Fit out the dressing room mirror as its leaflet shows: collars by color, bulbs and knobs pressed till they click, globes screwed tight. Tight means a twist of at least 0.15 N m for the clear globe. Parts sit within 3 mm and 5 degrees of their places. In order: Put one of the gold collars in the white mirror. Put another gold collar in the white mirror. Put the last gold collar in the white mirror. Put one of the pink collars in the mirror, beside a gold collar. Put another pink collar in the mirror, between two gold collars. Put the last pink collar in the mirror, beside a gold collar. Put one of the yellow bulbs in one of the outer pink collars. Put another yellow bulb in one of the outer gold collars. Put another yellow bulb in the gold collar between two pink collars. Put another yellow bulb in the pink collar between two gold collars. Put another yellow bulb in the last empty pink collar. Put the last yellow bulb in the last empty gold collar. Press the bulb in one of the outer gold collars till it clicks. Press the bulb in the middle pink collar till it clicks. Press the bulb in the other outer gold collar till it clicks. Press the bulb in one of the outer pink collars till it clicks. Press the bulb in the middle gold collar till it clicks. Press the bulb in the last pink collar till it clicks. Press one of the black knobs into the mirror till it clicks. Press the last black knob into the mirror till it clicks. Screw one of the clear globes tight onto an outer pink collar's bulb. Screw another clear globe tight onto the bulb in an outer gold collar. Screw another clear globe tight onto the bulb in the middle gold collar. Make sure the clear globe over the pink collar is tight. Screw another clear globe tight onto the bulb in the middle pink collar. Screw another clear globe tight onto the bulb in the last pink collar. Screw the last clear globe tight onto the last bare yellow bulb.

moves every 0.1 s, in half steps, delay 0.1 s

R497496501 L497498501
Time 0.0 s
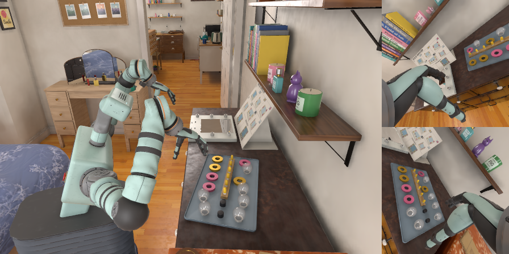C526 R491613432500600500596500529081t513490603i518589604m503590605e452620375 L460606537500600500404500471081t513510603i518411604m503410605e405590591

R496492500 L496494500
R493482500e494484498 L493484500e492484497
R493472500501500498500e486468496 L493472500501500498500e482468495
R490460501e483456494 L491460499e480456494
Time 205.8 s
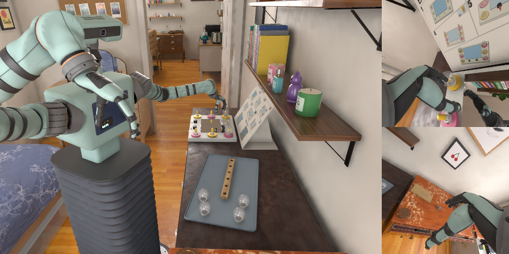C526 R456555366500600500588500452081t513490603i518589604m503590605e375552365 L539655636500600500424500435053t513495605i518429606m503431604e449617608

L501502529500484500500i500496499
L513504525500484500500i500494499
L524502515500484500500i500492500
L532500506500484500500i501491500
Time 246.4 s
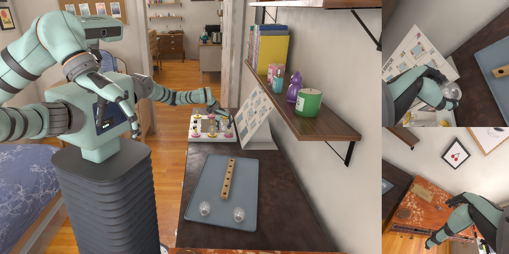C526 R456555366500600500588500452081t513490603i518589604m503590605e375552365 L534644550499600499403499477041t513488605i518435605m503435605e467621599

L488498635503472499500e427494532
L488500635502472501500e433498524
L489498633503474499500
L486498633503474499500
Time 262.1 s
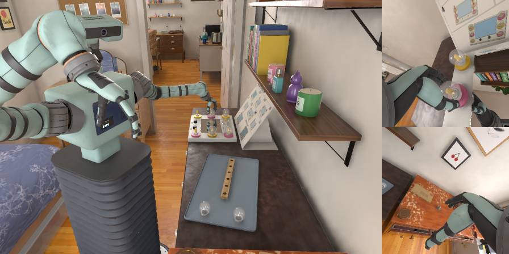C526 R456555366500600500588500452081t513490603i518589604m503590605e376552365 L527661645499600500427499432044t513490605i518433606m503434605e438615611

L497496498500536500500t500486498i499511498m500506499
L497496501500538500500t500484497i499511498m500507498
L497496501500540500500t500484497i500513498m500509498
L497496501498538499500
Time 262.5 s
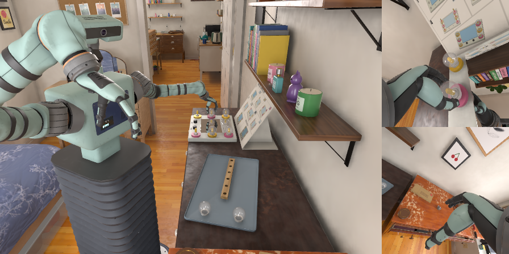C526 R456555366500600500588500452081t513490603i518589604m503590605e376552365 L527661645499600500411499455041t514488605i517435605m503436605e436614612

L497496501498538499500t498484497
L497496498500536500500
L497496498500528500500
L497496498500520500500t494484497m502506499
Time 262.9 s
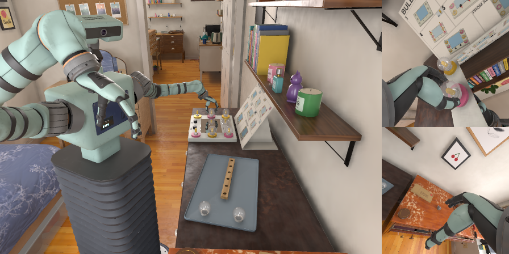C526 R456555366500600500588500452081t513490603i518589604m503590605e376552365 L527661645499600500402499480040t517488604i518435605m502437605e437613612

L497496498500496500500
Lt491484497
hold
L498496499
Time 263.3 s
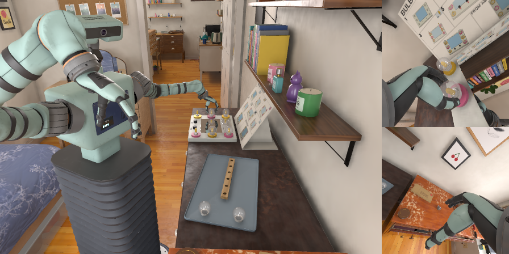C526 R456555366500600500588500452081t513490603i518589604m503590605e376552365 L527661645499600500402499480040t516488604i518435605m503436606e437613612

hold
Lt494488498i500509499m501505499
L498496499500498500500t498496500i500503500m500502500
L498496499500494500500t500501500i500499500m500499500
L497496498500492500500t500501500i500498500m500498500
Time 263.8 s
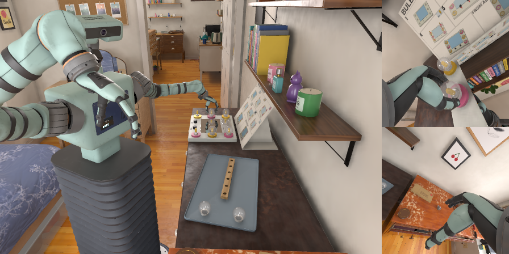C526 R456555366500600500588500452081t513490603i518589604m503590605e376552365 L527661645499600500403499478042t516489605i518435606m503436606e437613612

L497496498500494500500t500501500i500498500m500498500
L498496499500496500500t500502500i500498500m500498500
L498496499500496500500t500505500i500495500m500493500
L497492501t498510500i500490500m500488500
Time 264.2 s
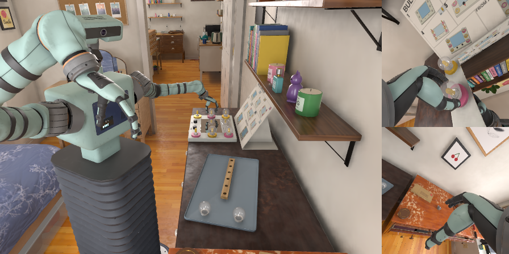C526 R456555366500600500588500452081t513490603i518589604m503590605e376552365 L527661645499600500404499473046t516491605i518432606m503433606e437613612

L497486501t498514500i500485500m501484500
L498472499t498513500i500486500m501486500
L497454493
L500438467500502500500m500496499
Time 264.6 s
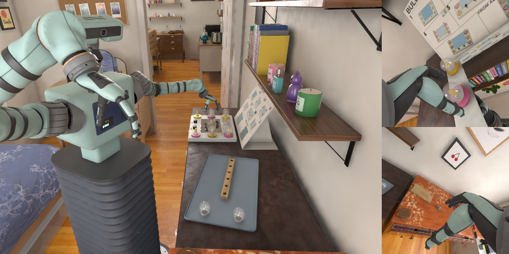C526 R456555366500600500588500452081t513490603i518589604m503590605e376552365 L526657645499600500404499472077t514505605i518416606m504417606e436611613

L499436435500506500500t499501500
L498454402500510500500
L500478377500514500500
L500492365498518499500
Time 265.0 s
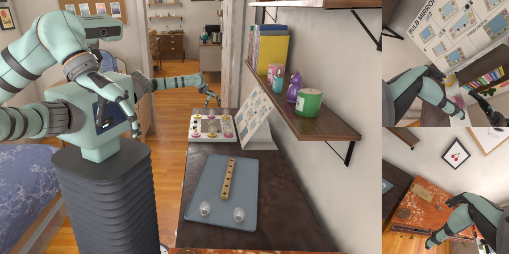C526 R456555366500600500588500452081t513490603i518589604m503590605e376552365 L527647632499600501403500476081t513508604i518414605m503414605e432605615

L500498362497518501500e501506498
L497500363497520501500e511508498
L496500365497522501500e521508497
L496500365497522501500e530504498
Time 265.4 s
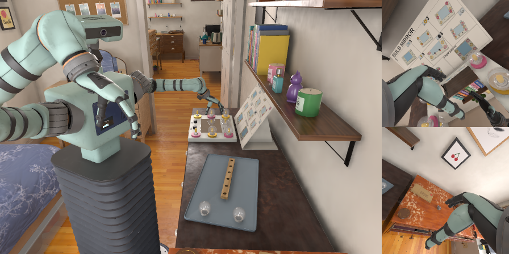C526 R456555366500600500588500452081t513490603i518589604m503590605e376552365 L526647598499600501400500492081t513507604i518414605m503414605e432606615

L494500364497522501500
L493500363497524501500
L492500364498524499500
L490498363498524499500
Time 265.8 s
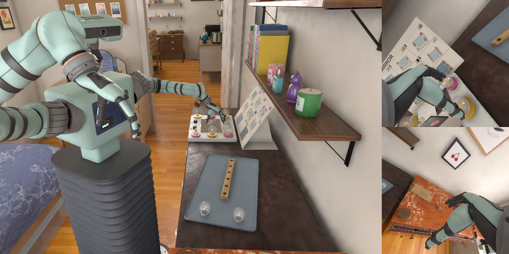C526 R456555366500600500588500452081t513490603i518589604m503590605e375552365 L526647572499600501400499506081t513507604i518414605m503414605e441606614

L487498364497526501500e582502479
L486498365497526501500e589508469
L486498365497526501500e595516456
L485498367497526501500e593530443
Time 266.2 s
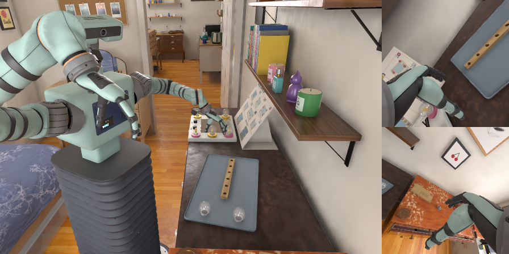C526 R456555366500600500588500452081t513490603i518589604m503590605e376552365 L523648543500600501403499524081t513507604i518414605m503414605e459606610

L483498366497526501500e590544429
L482498365497526501500e586554413
L480496364498524499500e578558400
L479496366498524499500e568554389
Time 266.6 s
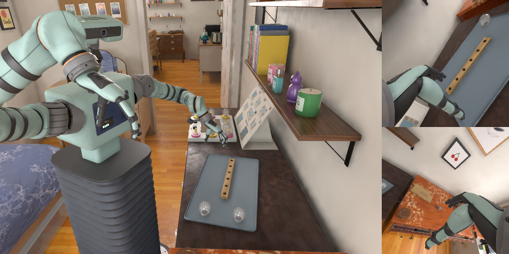C526 R456555366500600500588500452081t513490603i518589604m503590605e375552365 L519648510500600501410499544081t513507604i518414605m503414605e479615594

L477498365497526501500e558548383
L474498365497524501500e547540378
L473498367498522499500e536532376
L472498369498522499500
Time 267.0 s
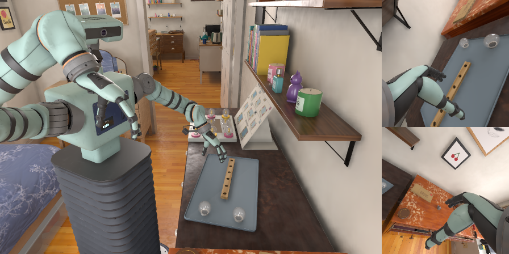C526 R456555366500600500588500452081t513490603i518589604m503590605e375552365 L515649484500600501418499557081t513507604i518414605m503414605e492626569

L471498367498522499500
L471500367497520501500
L470502369497518501500
L470508379498516499500
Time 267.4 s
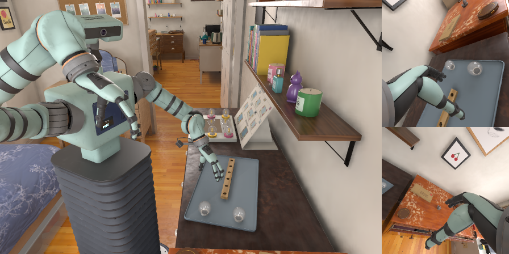C526 R456555366500600500588500452081t513490603i518589604m503590605e375552365 L509650451499600501429499570081t513507604i518414605m503414605e496629541

L474514396497514498500
L481520429497510498500
L490524463498506499500
L496514488
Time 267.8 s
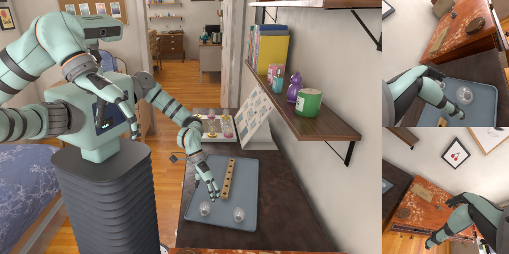C526 R456555365500600500588500452081t513490603i518589604m503590605e375552365 L504654431500600501435499576081t513507604i518414605m503414605e494628522

L498502499
hold
hold
hold
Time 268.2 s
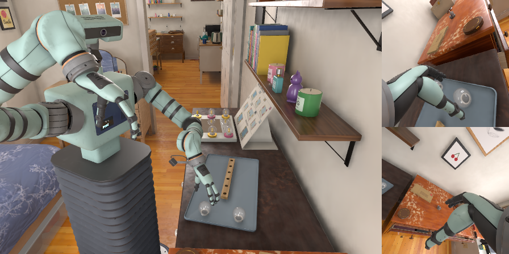C526 R456555366500600500588500452081t513490603i518589604m503590605e375552365 L504655430500600501436499577081t513507604i518414605m503414605e493629521

hold
hold
L501496506
hold
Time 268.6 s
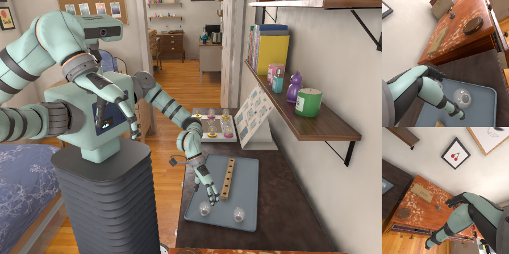C526 R456555366500600500588500452081t513490603i518589604m503590605e375552365 L504655430500600501436500577081t513507604i518414605m503414605e493629521

hold
hold
L499518502t500497500i500501500m500503500
L501538503t500495500i500503500m500505500
L500546504t500495500i500503500m500505500
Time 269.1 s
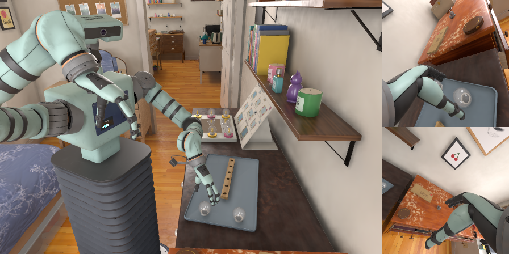C526 R456555366500600500588500452081t513490603i518589604m503590605e375552365 L504657430500600501436500577080t513507604i518415606m503415605e493629521

L498548503t500495500i500504500m500505500
L498538503t500495500i500504500m500505500
L501524503t500495500i500504500m500505500
L501508503t500495500i500504500m500505500
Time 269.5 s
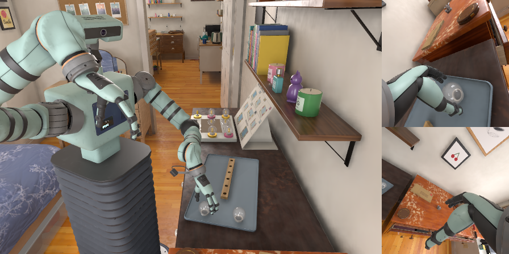C526 R456555366500600500588500452081t513490603i518589604m503590605e375552365 L504668431500600501436499577068t513500605i518420606m504421605e490633523

L498500503t500495500i500504500m500505500
Lt500495500i500504500m500505500
Lt500495500i500504500m500505500
Lt500495500i500504500m500505500
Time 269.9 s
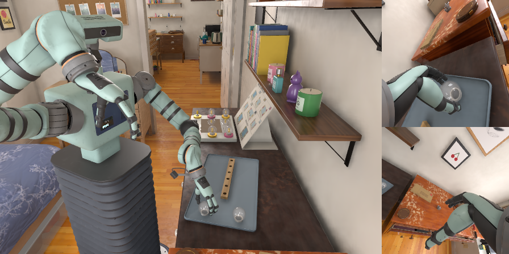C526 R456555366500600500588500452081t513490603i518589604m503590605e375552365 L504669431500600501436500577057t513495604i518425606m504427605e490633523

Lt500496500i500504500m500505500
Lt500496500i500504500m500505500
Lt500496500i500504500m500505500
Lt500496500i500504500m500505500
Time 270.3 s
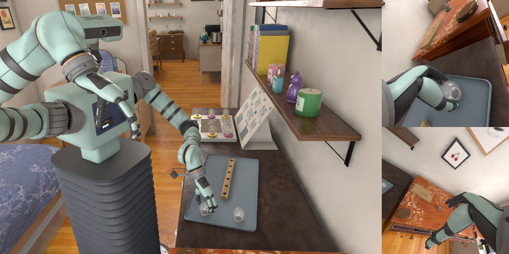C526 R456555366500600500588500452081t513490603i518589604m503590605e375552365 L504669431500600501436500577047t513490604i518429606m504433605e490633523

Lt500501500i500504500m500499500
Li500505500m500499500
Li500505500
Lt500496500i500501500m500502500
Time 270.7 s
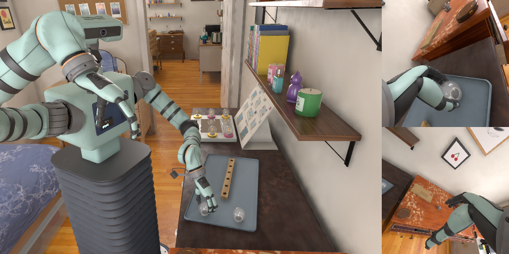C526 R456555366500600500588500452081t513490603i518589604m503590605e375552365 L504669431500600501436500577045t513490605i518433606m504433605e490633523

Lt500491499i500502499m500503499
L499494502t501486499i500505499m500504499
L499476502m500504499
L501452506i500508499m500505499
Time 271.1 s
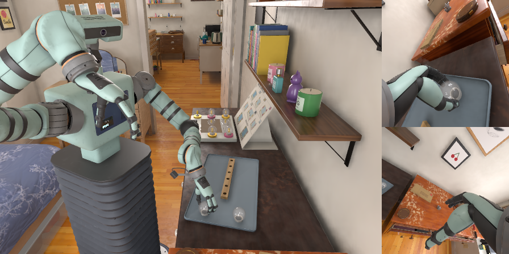C526 R456555366500600500588500452081t513490603i518589604m503590605e375552365 L504669430500600501436500577042t513489604i518434605m504434605e490633523

L505422518
L509402534500498500500e529470514
L518410568500494500500e533472545
L528432601500494500500
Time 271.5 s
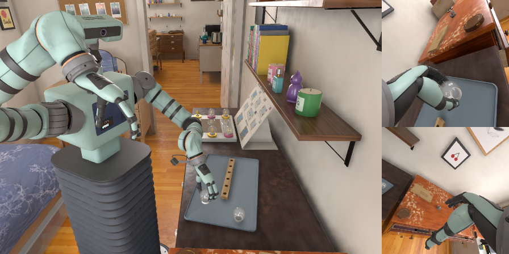C526 R456555366500600500588500452081t513490603i518589604m503590605e375552365 L505654434500600500435500576042t513488605i518434605m504434605e494629524

L534460621500494500500
L535482631502492501500
L531494634502492501500
L528496634502492501500
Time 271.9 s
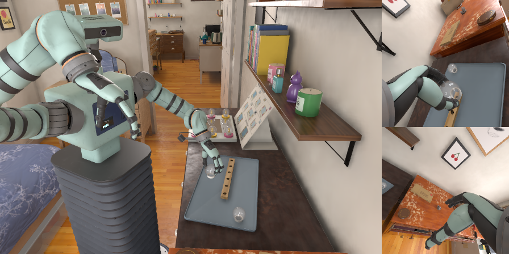C526 R456555366500600500588500452081t513490603i518589604m503590605e375552365 L512644458500600499431501573042t513488605i518434605m504435605e498626546

L523498635502492501500e467480626
L516500636502490501500e454474627
L507500637502490501500e443462627
L502498639503490499500e430452624
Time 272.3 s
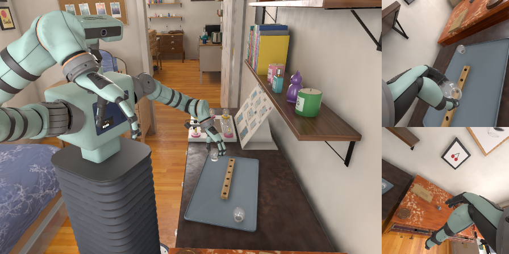C526 R456555366500600500588500452081t513490603i518589604m503590605e375552365 L518644488500600499427501568042t513488605i518434605m503435605e491622575

L496498637503490499500e417446615
L490500636502490501500e402442606
L481500635502492501500e387450592
L475498633503492499500e375468574
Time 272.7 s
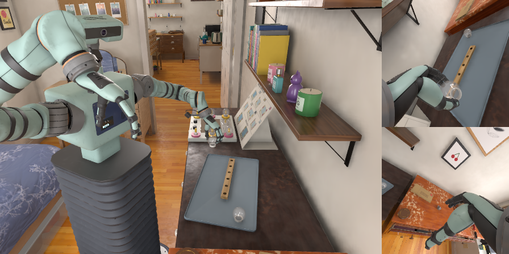C526 R456555366500600500588500452081t513490603i518589604m503590605e375552365 L517644517500600499422501563042t513488605i518434605m503435605e472610601

L468498632503490499500e363486555
L464498631502490501500e357494539
L458500632502492501500e358496521
L453502629503492499500e365494507
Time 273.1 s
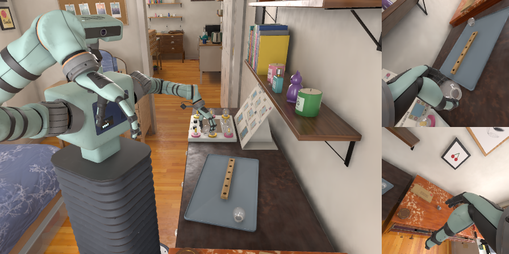C526 R456555366500600500588500452081t513490603i518589604m503590605e375552365 L511644546500600499419501558042t513488605i518434605m503435605e442607614

L454502620e383488497
L460502607503494502500e407494490
L470504581e437514484
L479506551e461524483
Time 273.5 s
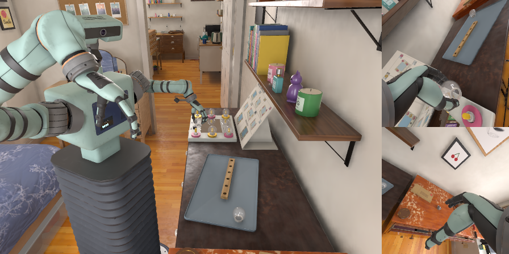C526 R456555366500600500588500452081t513490603i518589604m503590605e376552365 L502644572500600499416501554042t513488605i518434605m503435605e416606614

L491504525e480518490
L497500508500498500500e495504497
Le496502500
hold
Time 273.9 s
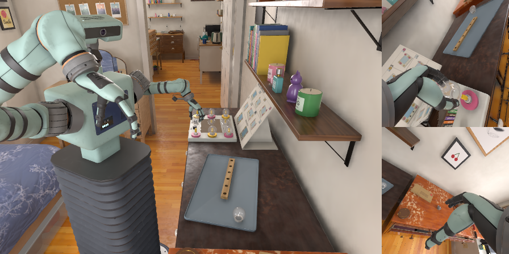C526 R456555366500600500588500452081t513490603i518589604m503590605e375552365 L499646579500600500415500553042t513488605i518434605m503435605e411609611

hold
hold
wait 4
L498516499
L497536501
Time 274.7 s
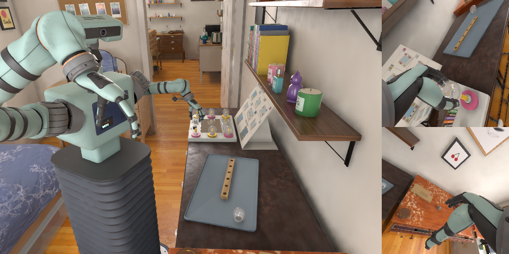C526 R456555366500600500588500452081t513490603i518589604m503590605e376552365 L499646579500600500415500553042t513488605i518434605m503435605e411610611

L496550502
L497554501
L498542499
L497524501502504501500
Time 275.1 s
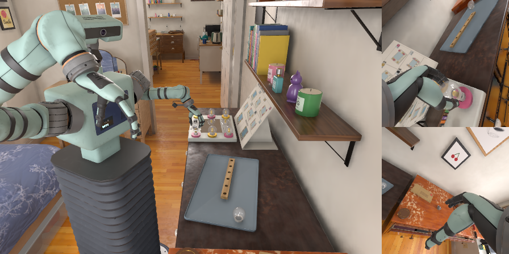C526 R456555366500600500588500452081t513490603i518589604m503590605e376552365 L499656579500600500415500553042t513488605i518434605m503435605e409616608

L499510502502528501500
L497502501500554500500e531488515
L497500501500576500500
L499500502500594500500e566482523
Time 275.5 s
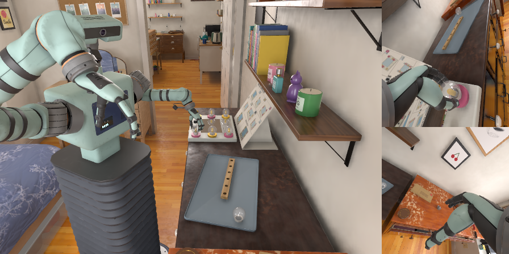C526 R456555366500600500588500452081t513490603i518589604m503590605e375552365 L499660579500600500428500570041t513488605i518434605m503435605e413616609

L499500502500600500500
L499500502500598500500
L498500503500586500500
L498498503499568502500
